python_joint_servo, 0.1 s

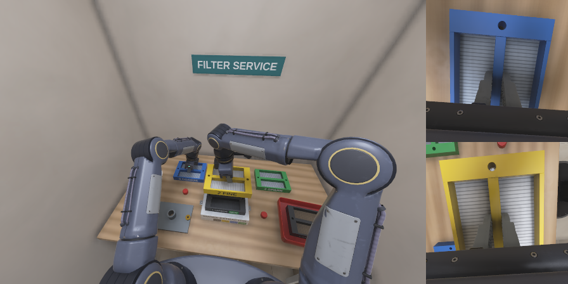R joints -21 39 25 88 -38 84 -32, 424 -14 1031, -1 -21 -98, -100 -1 1, 13. L joints 1 64 2 64 -40 60 -67, 612 234 811, 0 21 -98, 100 1 0, 13. Torso joints 516. Base. Camera 58 11 1539, 75 10 -65, 13 -99 0
right.servo_j([-0.373, 0.683, 0.435, 1.535, -0.660, 1.460, -0.564])
right.gripper.move(0.013)
left.servo_j([0.015, 1.108, 0.032, 1.115, -0.699, 1.042, -1.161])
left.gripper.move(0.013)
torso.move(0.516)
base.move(0.000, 0.000, 0.000)

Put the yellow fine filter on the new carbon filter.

right.servo_j([-0.372, 0.689, 0.433, 1.543, -0.664, 1.447, -0.559])
right.gripper.move(0.007)
left.servo_j([0.015, 1.108, 0.033, 1.115, -0.698, 1.043, -1.162])
left.gripper.move(0.007)
